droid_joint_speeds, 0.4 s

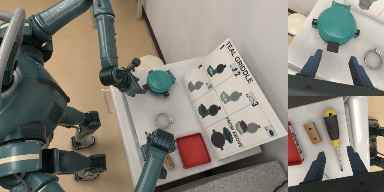R joints 97 54 -98 109 -87 86 -40, 435 -235 943, -1 0 -100, -100 -8 1, 44. L joints 112 16 -112 118 -110 83 -59, 440 51 974, 55 16 -82, 29 -96 1, 56. Torso joints 375. Base. Camera 328 -354 1743, 14 41 -90, 97 -23 4

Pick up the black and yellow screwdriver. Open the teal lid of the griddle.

[-0.02, 0.02, 0.00, 0.01, -0.02, -0.03, 0.04, 0.60, 0.00, 0.00, 0.00, 0.00, 0.00, 0.00, 0.00, 0.49, 0.000, 0.000, 0.000, 0.000]
